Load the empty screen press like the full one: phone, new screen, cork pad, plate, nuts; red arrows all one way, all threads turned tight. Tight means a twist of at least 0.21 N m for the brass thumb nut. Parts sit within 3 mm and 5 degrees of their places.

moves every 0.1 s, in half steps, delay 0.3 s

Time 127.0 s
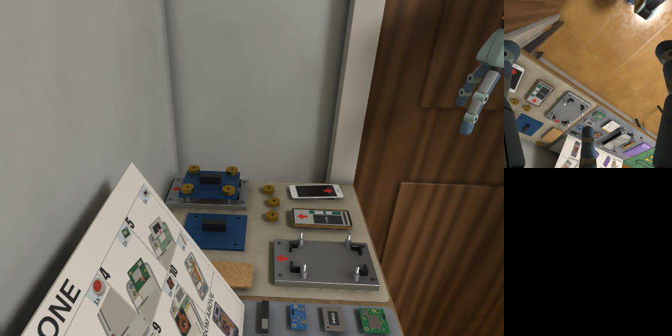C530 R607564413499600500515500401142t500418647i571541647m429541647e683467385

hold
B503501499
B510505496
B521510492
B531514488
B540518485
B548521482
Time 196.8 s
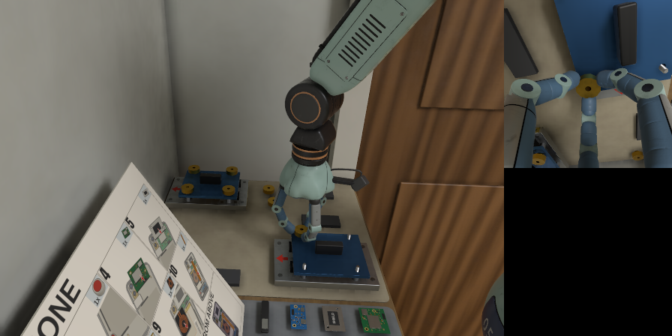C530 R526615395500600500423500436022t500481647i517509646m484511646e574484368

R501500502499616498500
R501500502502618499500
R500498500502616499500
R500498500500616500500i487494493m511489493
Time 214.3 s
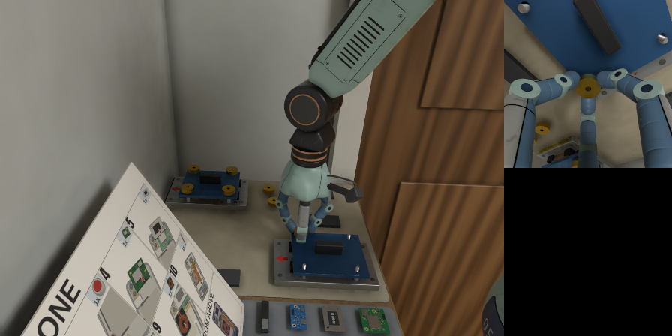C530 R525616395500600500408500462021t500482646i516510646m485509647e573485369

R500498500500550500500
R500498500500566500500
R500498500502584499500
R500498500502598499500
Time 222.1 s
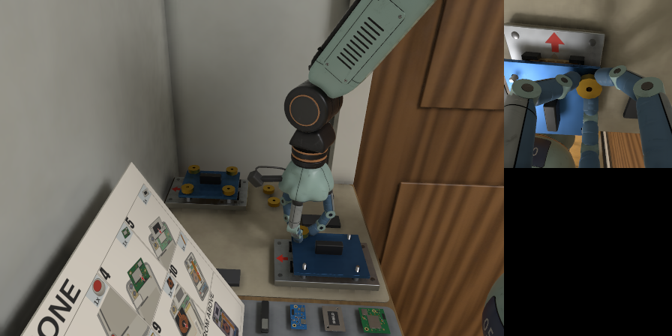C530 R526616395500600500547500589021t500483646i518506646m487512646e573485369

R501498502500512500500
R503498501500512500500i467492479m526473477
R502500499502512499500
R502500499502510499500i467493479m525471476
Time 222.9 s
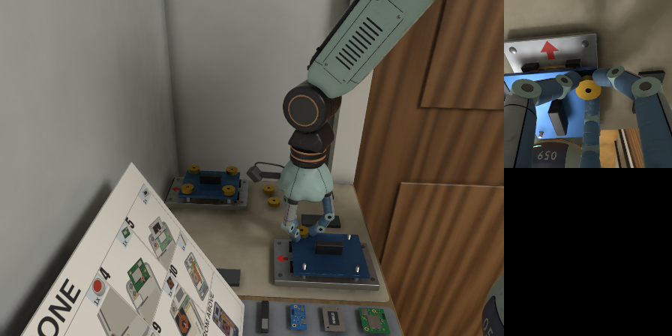C530 R525616395500600500561500579020t500483646i517504645m486514646e573485369

Rt501520489i473493484m522476481
Rt500507497i490498496m508492496
Rt500499500i501501500m499500500
Rt500497500i502502500m497501500
Rt500496500i503503500m495502500
Rt500494500i504506500m493500500
Ri504507500m494499500
Rt500496500i501506501m496498500
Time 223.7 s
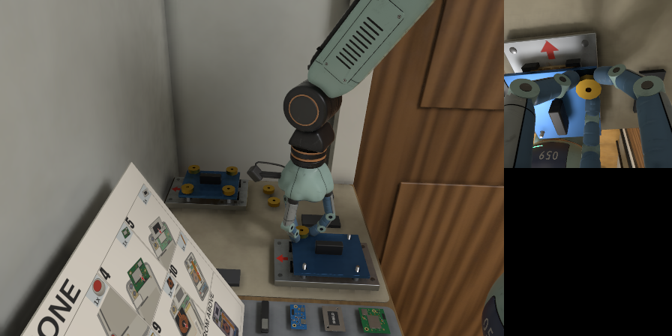C530 R525616395500600500561500579025t500480647i520505646m485515647e573485369

Ri500503501m498498500
hold
Ri499500500
Rt500501500
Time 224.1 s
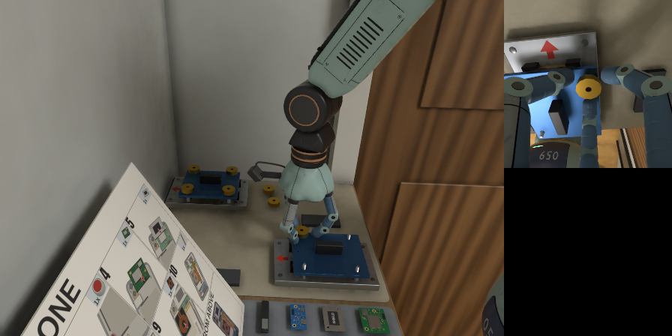C530 R526616395500600500562500579036t500474646i523512646m478514646e573485369

hold
R501496502500498500500t500499500i501501500m499500500
R500476504500488500500t500499500
R497458510500472500500
R493466526498438501500
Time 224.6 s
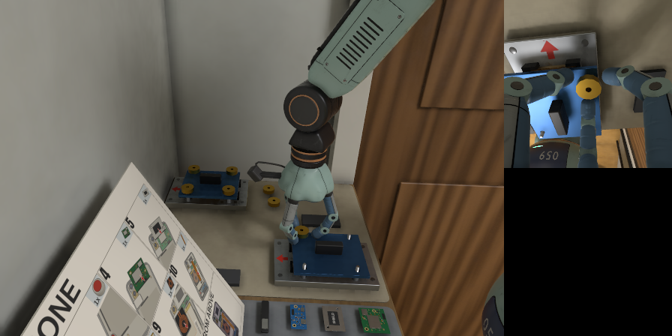C530 R526616395500600500561500579036t500474646i523513647m478513647e573485369

R485482546498406501500
R481494558500392500500
R481498558500388500500
R483500558498386501500
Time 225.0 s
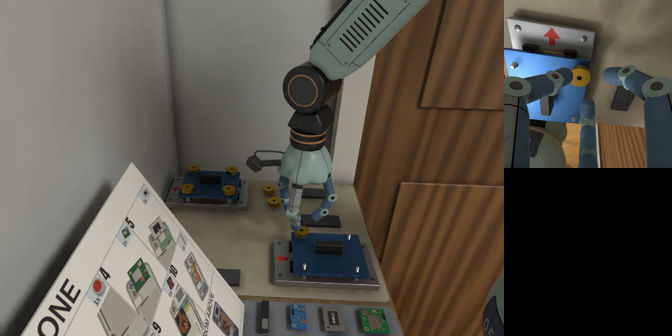C530 R524609399500600500530500595038t500473646i524514647m477513647e576483368

R483500558498386501500
R484500559500388500500
R482502560501386502500
R481502558499386503500
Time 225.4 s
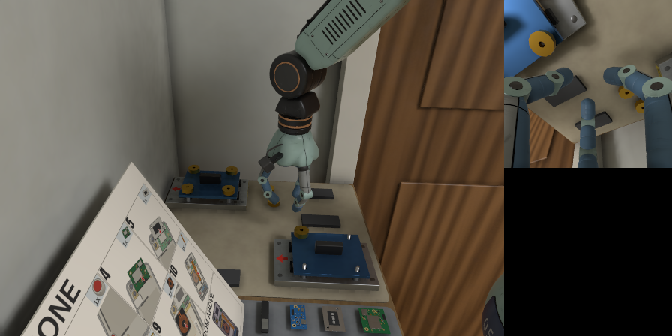C530 R520608412500600499449501586038t500473646i524514647m477513647e573486374

R484504555500388500500
R487518545500402500500
R491534533501418502500
R496540517501442502500
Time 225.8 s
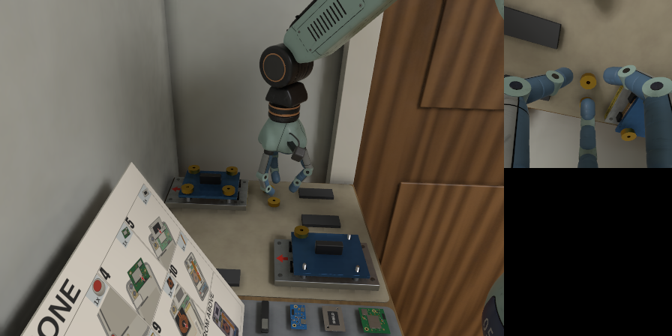C530 R516609425500600499401500517038t500473646i524514647m477513647e570492381

R498538505500466500500
R500524500500486500500
hold
hold
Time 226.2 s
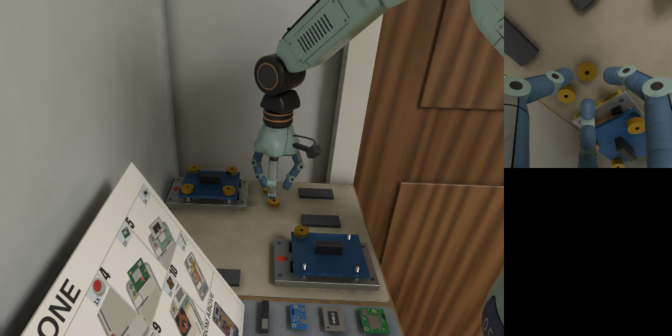C530 R515616431500600499407500464038t500473646i524514647m477513647e567498387

hold
R500512500
R500526500503498501500
R498528501
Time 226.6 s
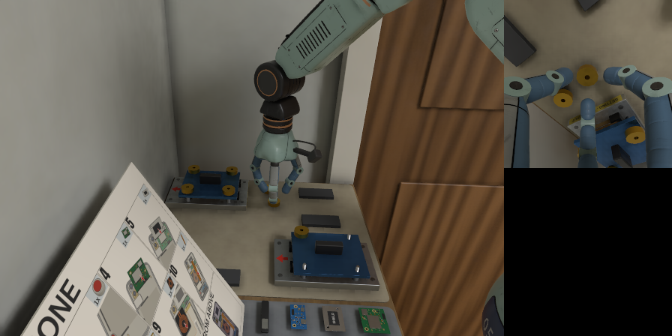C530 R515618431500600500408500460038t500473646i524514647m477513647e566499388

R500524500500500500500
R500516500
hold
hold
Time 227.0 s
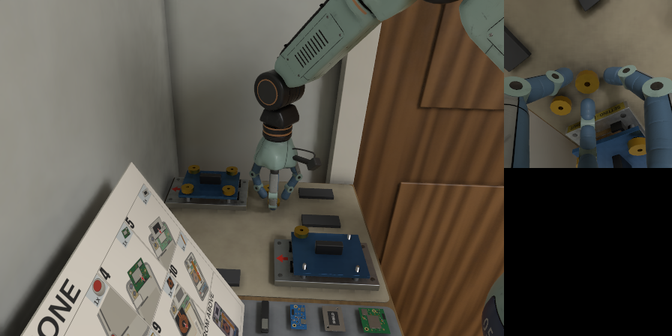C530 R514623431500600500409500460038t500473646i524514647m477513647e564501389

hold
Rt500505500i495497500m504498500
hold
Rt500505500m504498500
Rt500505500i495497500m504498500
Rt500505500i495497500m504498500
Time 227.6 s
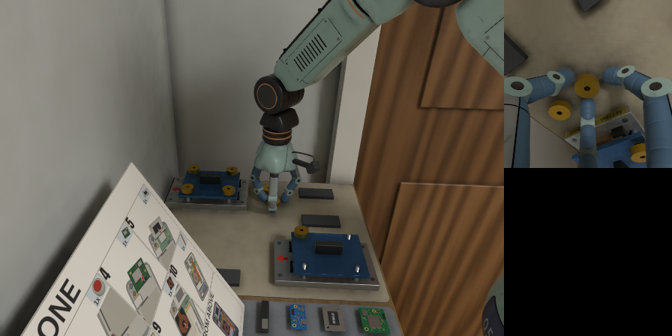C530 R514624431500600500408500460034t500476646i522513647m478512647e564502389

Rt500505500i495497500m504498500
Rt500502499i496498498m503498498
Rt500506497i491495495m508495496
Rt500510495i487492492m513492493
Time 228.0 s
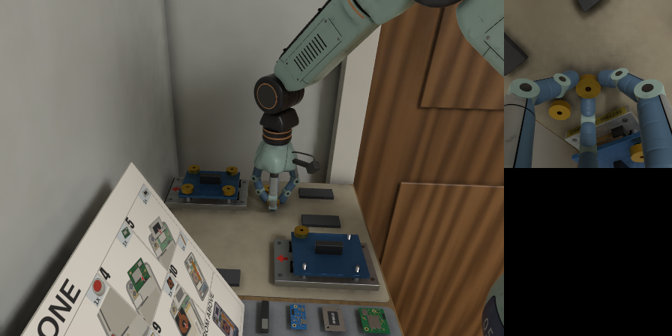C530 R514624431500600500408500460025t500481647i517510647m482511647e564502389

Rt500511495i486492493m514492493
R500486500500496500500i487492493
R499462498500490500500
R508440486500474500500
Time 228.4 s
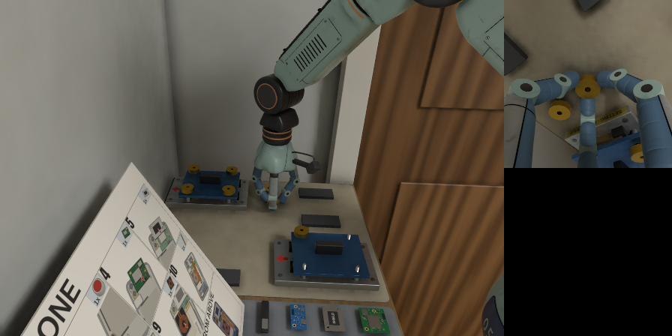C530 R514624431500600500408500460022t500481646i516509646m483510646e564502389

R520422467500450500500
R533432439500426500500
R548466412499408498500
R556492398497400499500
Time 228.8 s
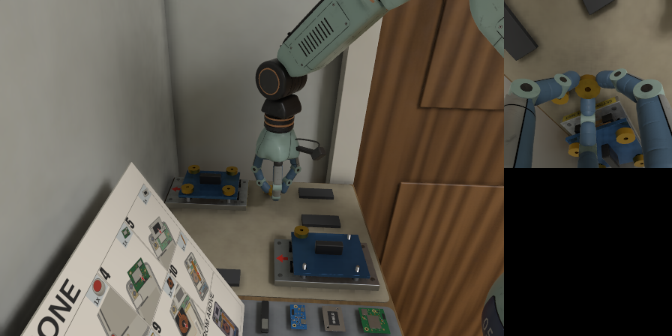C530 R516614429500600500416500446022t500481646i516509646m483510646e566498387

R559498390497394499500
R560500392499394498500
R559500390497394499500
R558500393497396499500
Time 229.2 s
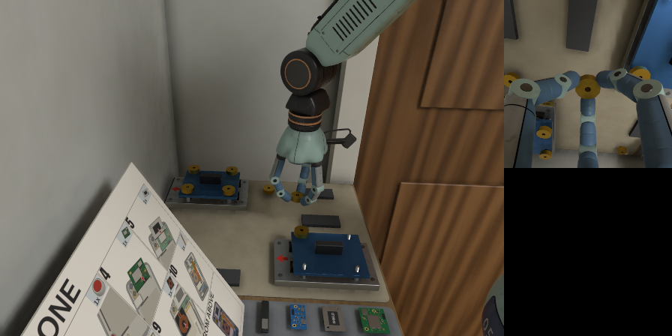C530 R526607409499600500471500404022t500481646i516509646m483510646e576485374

R556500400497400499500
R549504413497414499500
R536510435497434499500
R521518460498454501500
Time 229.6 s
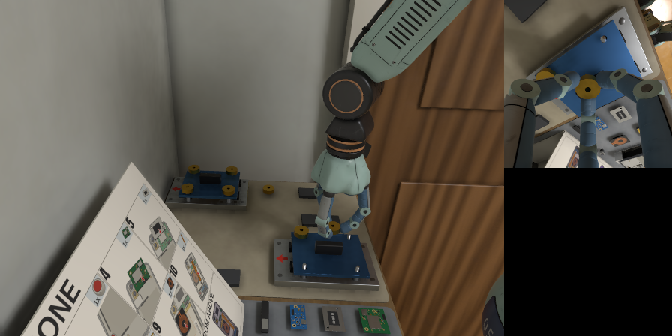C530 R540607386500600501549501413022t500481646i516509646m483510646e586476362

R508524482498476501500
R502520495499490498500
R500510500
hold
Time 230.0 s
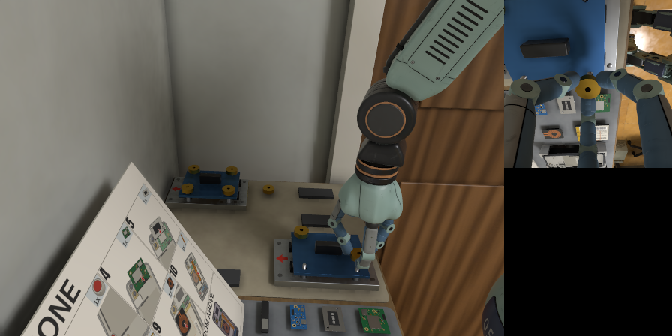C530 R547610373499600500582501443022t500481646i516509646m483510646e591473356

hold
R501504502
R499510503499502503500
R499512503
R500510500500500500500
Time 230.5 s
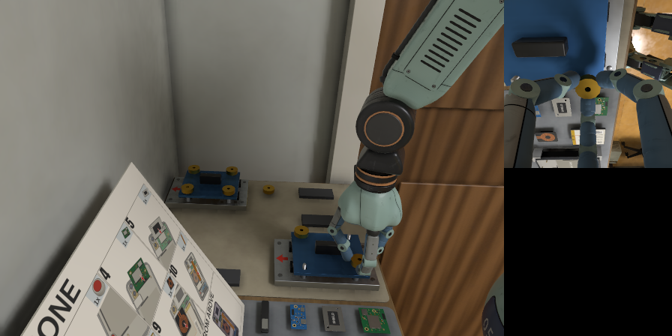C530 R547612373500600500584500445022t500481646i516509646m483510646e588474357

hold
hold
R500502500500520500500t500510495i487493493m512491493
R500502500500542500500
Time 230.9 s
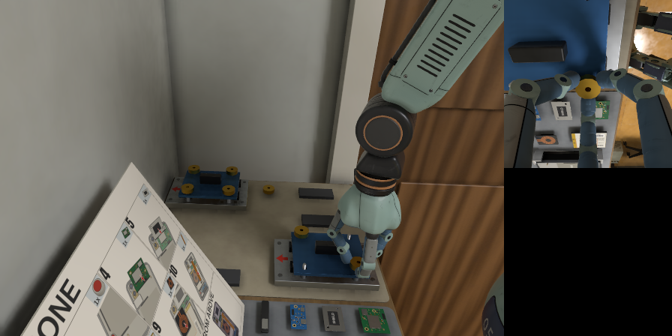C530 R547615373499600500583500445022t500482646i516509646m483510646e586475358

R500502500500566500500
R500502500500584500500
R500500500500598500500
R500500500500604500500
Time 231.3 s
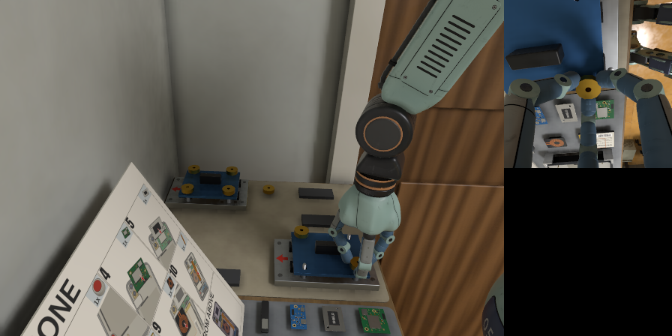C530 R547615373499600500574500433022t500482646i517509646m483510646e586475358

R500502500500606500500
R500502500499610498500
R500502500499610498500
R500502500500608500500
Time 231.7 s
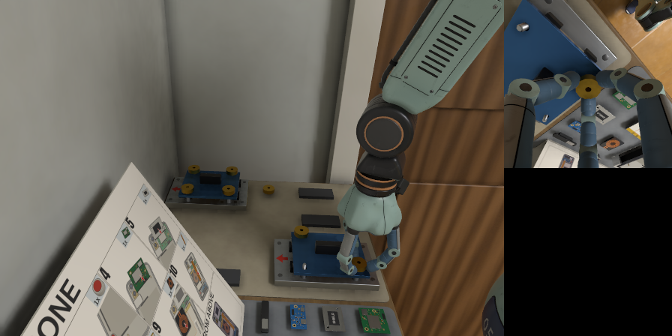C530 R547615373499600500512500401022t500482646i517509646m484510646e586475358

R500500500500608500500i486494494m511490494
R500500500500608500500
R500502500500610500500
R500502500499608498500
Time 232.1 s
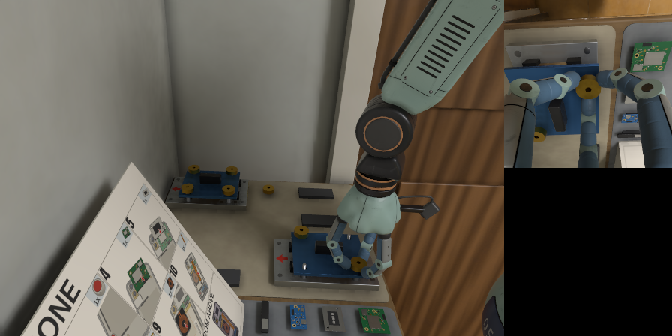C530 R547615373499600500435499424022t500482646i517509646m484510646e586475358

R500502500499608498500
R500502500500610500500
R500502500500610500500
R500502500499610498500
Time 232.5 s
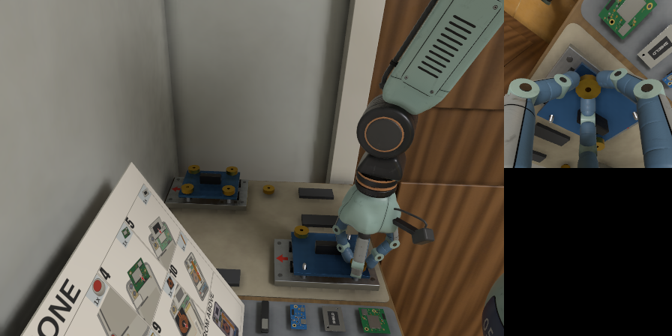C530 R547615373499600500400499496022t500481646i517509646m484510646e586475358

R500502500499608498500
R500502500500610500500
R500502500502608499500
R500502500502608499500
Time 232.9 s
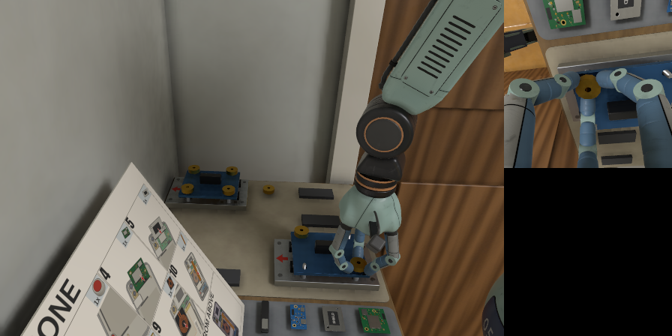C530 R547615373499600500430500571022t500482646i516509646m483510646e586475358

R500502500500610500500
R500502500500610500500
R500502500500608500500
R500502500500608500500
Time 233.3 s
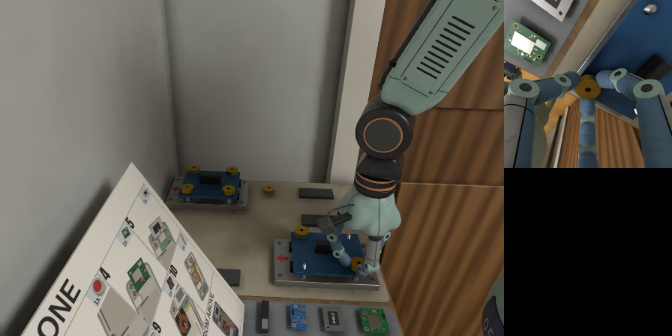C530 R547615373500600500505500600022t500481646i516509646m483509646e586475358

R500502500500608500500
R500502500499610498500
R500502500499610498500
R500502500500602500500
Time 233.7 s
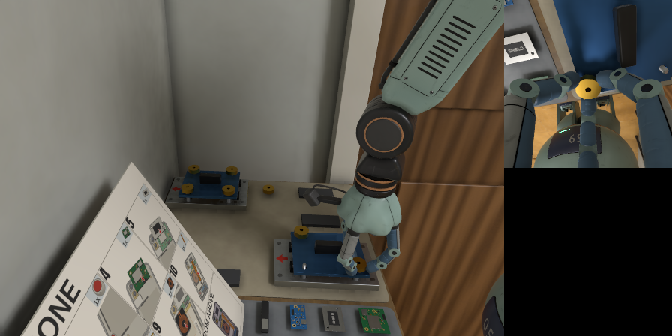C530 R547615373499600500577501564022t500482646i516509646m483510646e586475358

R500502500500562500500
hold
hold
hold
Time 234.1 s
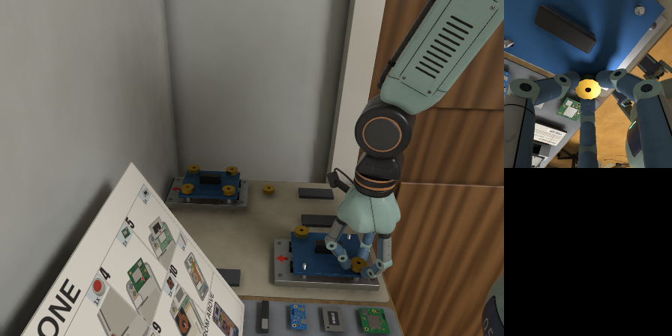C530 R547615373499600500599501489022t500482646i516509646m483509646e586475358

R500502500500494500500t500505498i493497497m506495497
R500502500500484500500t500501500i499500500m501500500
R499498498500464500500t500498500i502501500m498501500
R499496498500442500500t500496500i504502500m497502500
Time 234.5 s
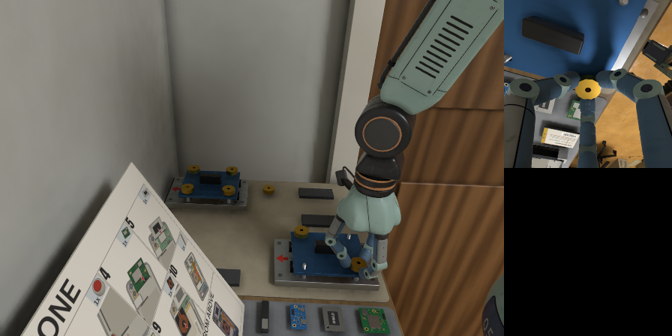C530 R547615373500600499598500478022t500482646i516509646m483509646e586475358

R500496500500414500500
R500494500501394502500
R500496500501388502500t500499500i502501500m499501500
R500498500500388500500t500499500
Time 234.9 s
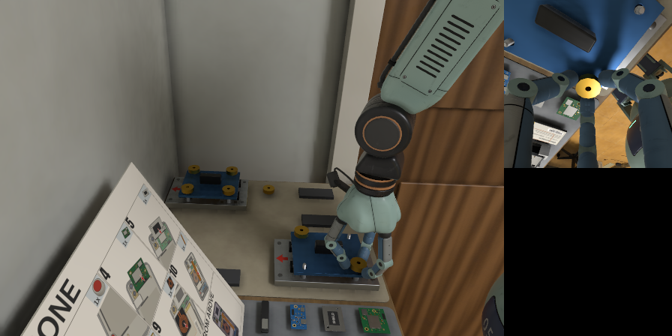C530 R547614373500600500600500504027t500479646i519511647m481510646e586475358

R500500500500386500500t500499500
R500500500498386501500t500499500
R500500500498386501500
R500500500500388500500
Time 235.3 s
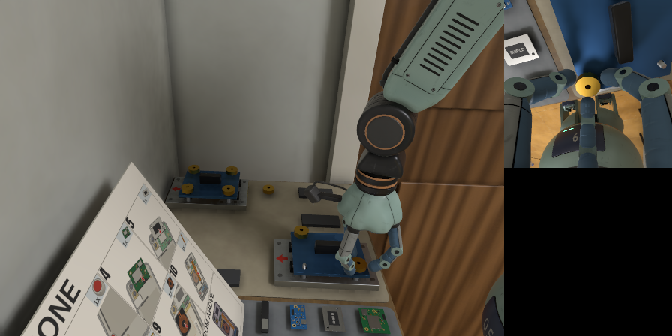C530 R547614373499600500556500583032t500476646i521512647m479512646e587475357

R500500500500388500500
R500500500500386500500
R500500500500388500500
R500500500500388500500
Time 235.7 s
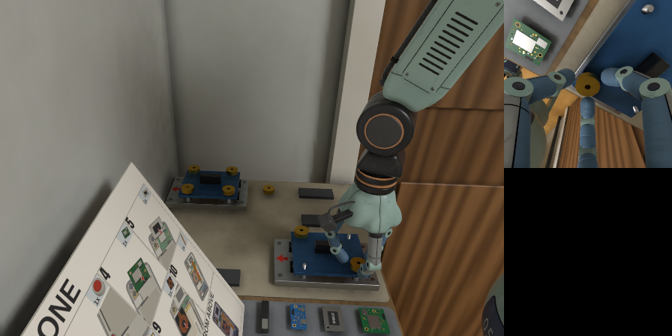C530 R547614373499600500484500599033t500476646i521513647m479512646e587475357

R500500500500388500500
R500500500500386500500
R500500500500386500500
R500500500500386500500
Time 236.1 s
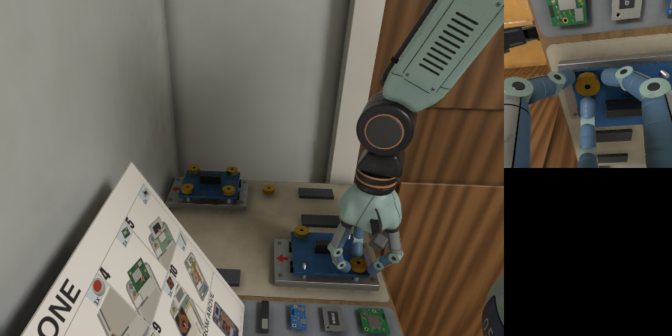C530 R547614373499600500415499552033t500476646i521513647m479512646e587475357

R500500500500386500500
R500500500500388500500
R500500500500388500500
R500500500500384500500
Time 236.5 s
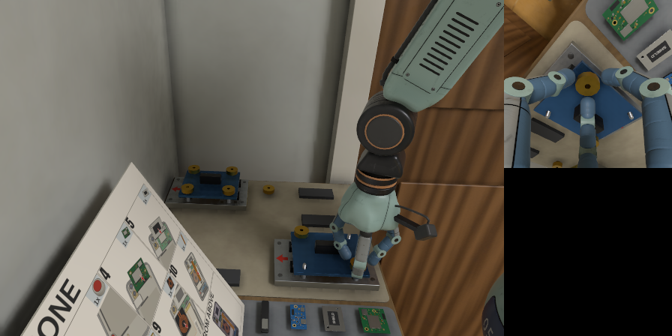C530 R547614373499600500405499468033t500476646i521513647m479512646e587475357

R500500500500388500500
R500500500500386500500
R500502500500388500500
R500504500500388500500
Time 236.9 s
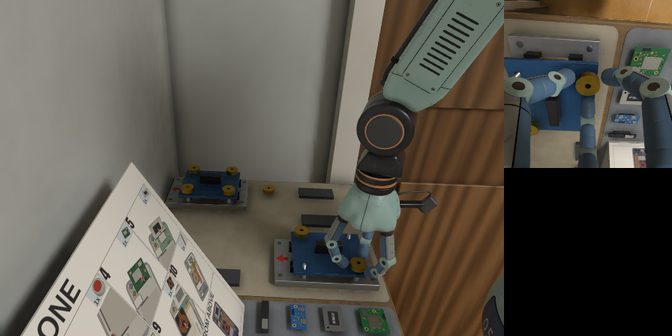C530 R547614373499600500462500407033t500476646i521513647m479512646e587475357

R500504500500386500500
R500502500500394500500
R500502500500434500500
hold
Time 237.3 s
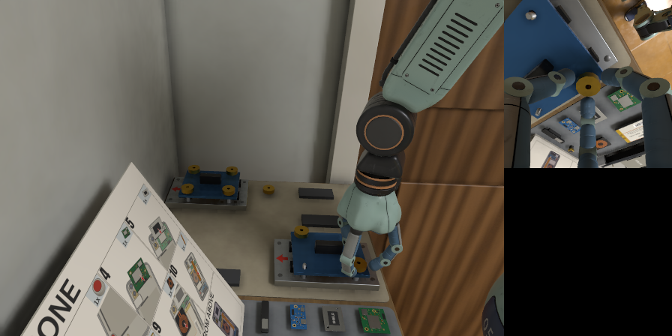C530 R547614373499600500546500411033t500476646i521513647m479512646e587475358

hold
hold
Rt500504500i496497500m504498500
R503500501500502500500
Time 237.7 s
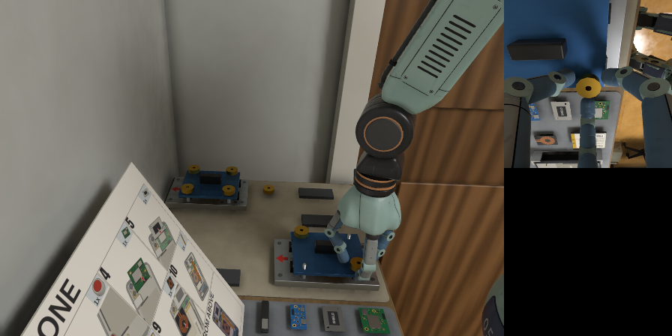C530 R547614373500600500584500445033t500476646i521513647m479512646e586475358

R503500501500508500500t500504500i495497500m504498500
R500500500500514500500t500504500i495497500m504498500
R500500500499526498500t500499500i498499500m500500499
R500500500499542498500t500503498i494497497m505497497
R500500500500566500500t500507497i490495495m509494495
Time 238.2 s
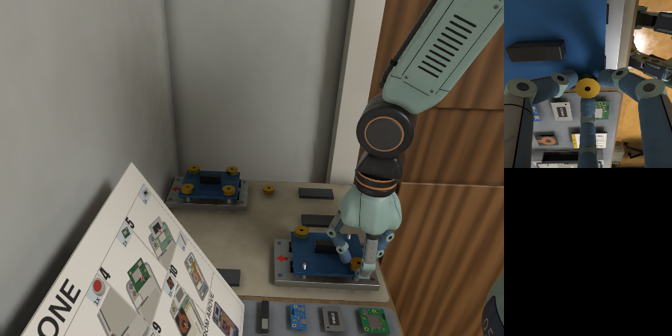C530 R547614373499600500582501443026t500479646i518510647m481510647e587475358

R500500500500588500500t500508497i490495495m510493496
R500500500500602500500i490496495
R500498500502612499500t500508497i488495494m510492495
R500498500502618499500t500509496i487494493m512491494
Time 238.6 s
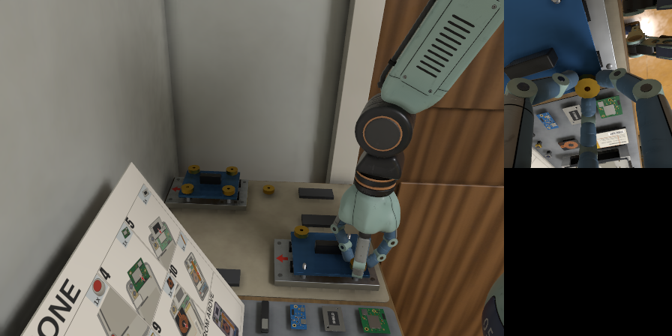C530 R547614373500600500559500419023t500480646i517509647m483511646e586475358

R501500502502618499500i486494493m513491493
R501500502500616500500t500509496
R500498500500618500500m512490493
R501498502499616498500
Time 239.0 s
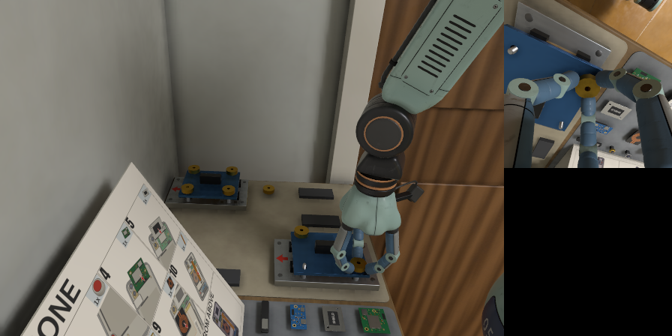C530 R547614373500600500481500402022t500481646i516509646m483510646e587475358

R501498502499616498500
R501498502502618499500
R501498502502618499500
R501498502500616500500
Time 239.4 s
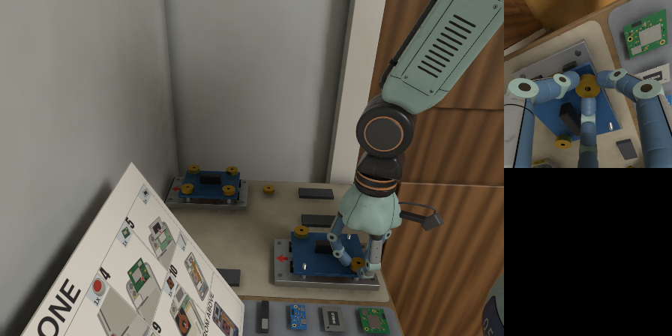C530 R547615373500600499412500453022t500481646i516509646m483510646e586475358

R503500501500616500500
R503498501501616497500
R503498501501618497500
R503498501500616500500
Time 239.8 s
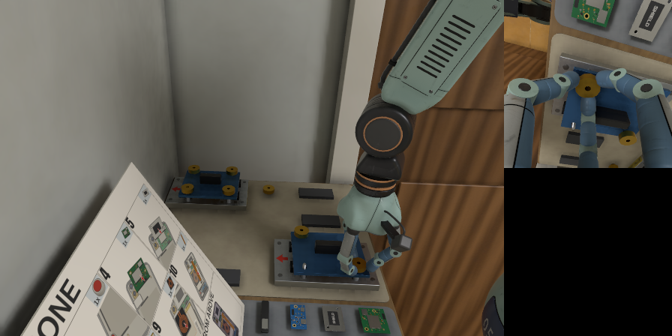C530 R547615373500600500408500539022t500481646i516509646m484510646e586475358

R503498501500616500500
R503498501502618499500
R502498499502618499500
R502498499500618500500
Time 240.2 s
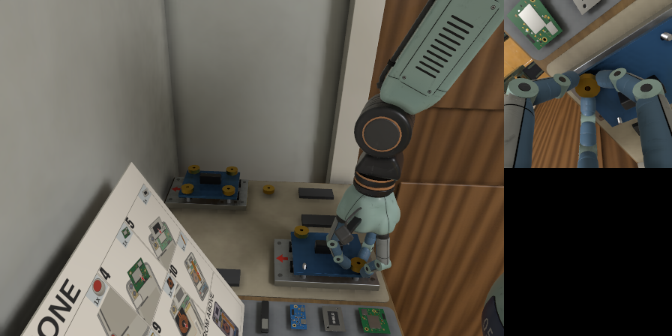C530 R547615373500600500471500596022t500481646i516509646m484510646e586475358

R503498501500618500500
R502498499501616497500
R502498499501616497500i486496493m511491494
R502498499502616499500
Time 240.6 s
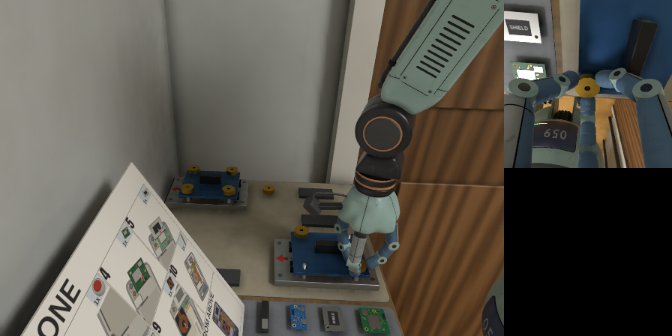C530 R547615373500600500557501582022t500480646i516508646m484510646e586475358

R500498500500608500500
R500498500500570500500
hold
hold
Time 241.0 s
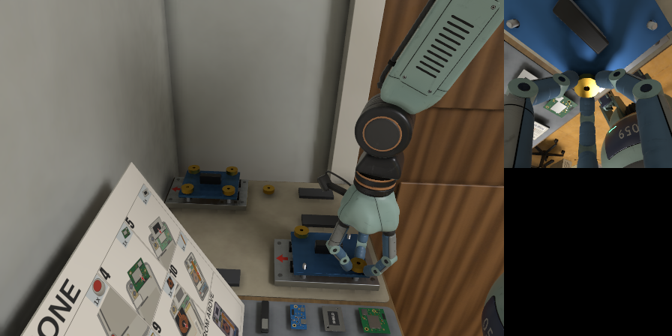C530 R547615373500600500600500509022t500480646i516509646m483509646e586475358

hold
Ri488494494
hold
R500496500
hold
